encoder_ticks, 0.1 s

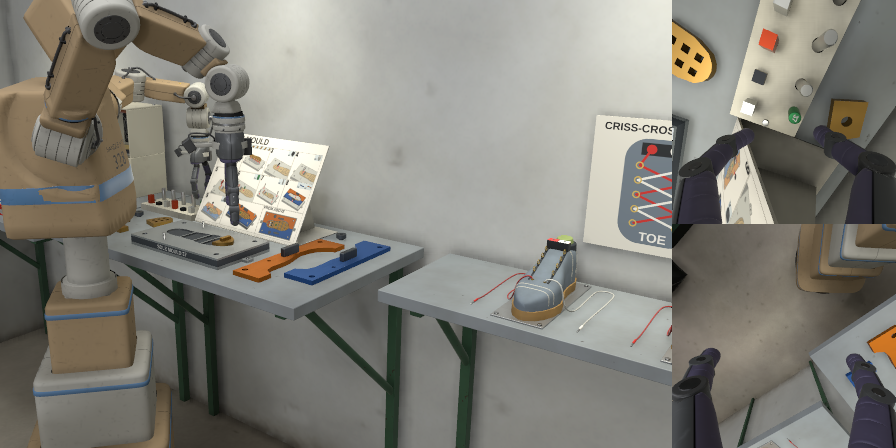R joints -19 145 28 119 -56 40 66, 327 -343 255, 0 0 -100, 0 100 0, 126, tips 0 -74 146, 0 74 147. L joints 135 81 -143 96 -80 6 -13, 284 558 79, 0 -1 -100, 43 90 -1, 60, tips 0 38 146, 0 -39 146. Torso joints 527. Base. Camera 256 -1639 593, 20 94 -28, 98 -21 0
1828,3694,2361,3407,1407,2499,2795,126,0,-74,146,0,74,147,3581,2972,425,3144,1137,2112,1899,60,0,38,146,0,-39,146,527,0,0,2048

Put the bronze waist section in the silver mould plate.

1826,3694,2361,3408,1407,2498,2796,126,0,-74,146,0,74,147,3392,2891,527,2916,1199,2171,1726,60,0,38,146,0,-39,146,528,0,0,2048
